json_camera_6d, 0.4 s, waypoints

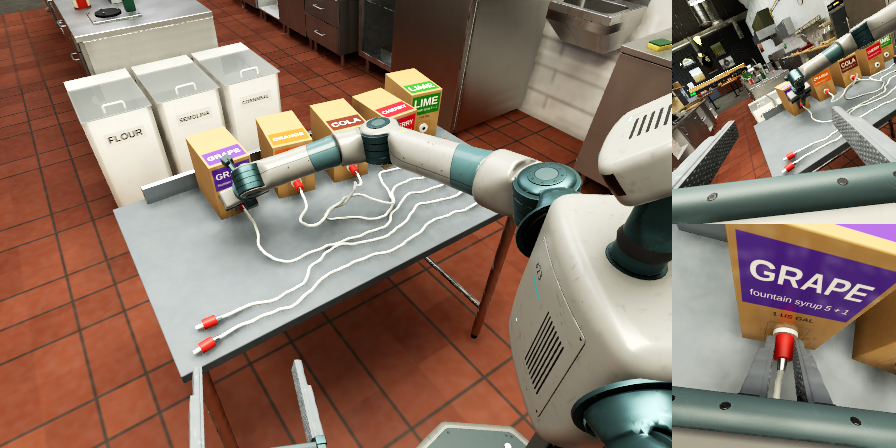R -283 -61 1313, -28 17 95, 84 -44 33, 24. L -121 212 620, -26 -59 77, 94 4 35, 128. Base. Camera 881, -2 -75 -67
{"right": {"position": [-0.283, -0.061, 1.313], "rotation": [-0.473, -0.881, 0.020, 0.836, -0.442, 0.325], "gripper": 0.024}, "left": {"position": [-0.121, 0.212, 0.620], "rotation": [0.239, -0.809, -0.537, 0.935, 0.043, 0.351], "gripper": 0.128}, "base": [0.000, 0.000, 0.000]}

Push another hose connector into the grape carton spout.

{"right": {"position": [-0.286, -0.065, 1.315], "rotation": [-0.483, -0.876, -0.003, 0.830, -0.459, 0.317], "gripper": 0.000}, "left": {"position": [-0.122, 0.211, 0.621], "rotation": [0.240, -0.810, -0.536, 0.935, 0.044, 0.351], "gripper": 0.128}, "base": [0.000, 0.000, 0.000]}
